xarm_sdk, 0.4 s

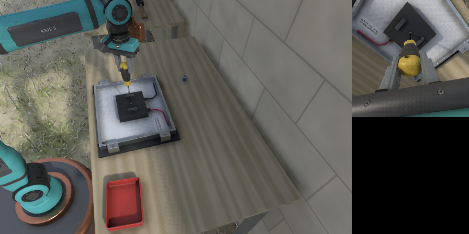R 564 -64 214, 0 0 -100, -60 80 0, 31. Camera 293 -721 734, 41 52 -75, 80 -60 3
arm.set_servo_cartesian([564.0, -63.7, 213.9, -180.0, -0.2, -143.3])
arm.set_gripper_position(241)

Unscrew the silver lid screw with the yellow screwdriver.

arm.set_servo_cartesian([562.1, -63.5, 209.9, -180.6, -0.1, -84.7])
arm.set_gripper_position(176)
